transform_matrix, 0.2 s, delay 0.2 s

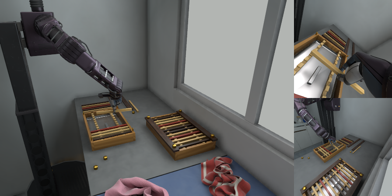R 313 -346 119, 1 2 -100, 31 95 3, 0, tips 13 30 104, 14 48 105, 6 37 54, -8 33 49, -17 32 46. Base. Camera -52 -1330 614, 47 80 -38, 86 -51 -1
matrix: -0.951 0.309 0.013 0.313 0.309 0.951 0.023 -0.346 -0.005 0.026 -1.000 0.119; gripper: 0.000; thumb: 0.013 0.030 0.104; index: 0.014 0.048 0.105; middle: 0.006 0.037 0.054; ring: -0.008 0.033 0.049; little: -0.017 0.032 0.046
base: 0.000 0.000 0.000

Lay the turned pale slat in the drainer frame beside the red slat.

matrix: -0.959 0.284 0.014 0.299 0.284 0.959 0.016 -0.355 -0.009 0.019 -1.000 0.118; thumb: 0.014 0.041 0.100; index: 0.015 0.038 0.101; ring: -0.008 0.034 0.049
